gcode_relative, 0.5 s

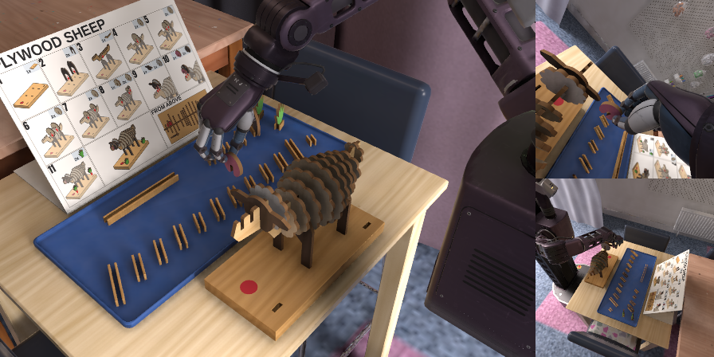R 451 61 229, 18 -2 -98, 11 99 0, 6, tips 19 33 104, 19 48 103, 3 57 105, -8 34 55, -18 33 50. Base. Camera -8 492 712, 50 -57 -65, -75 -66 0

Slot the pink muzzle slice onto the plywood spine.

G91 G1 X-63.1 Y56.8 Z11.8 A0.0 B-0.1 C5.6 S0.0
